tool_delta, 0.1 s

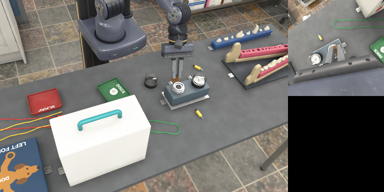R 184 746 706, 8 88 -47, -98 -1 -20, 11. Camera 1756, 6 78 62, 100 -8 0

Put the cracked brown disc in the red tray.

R501553487495500510492
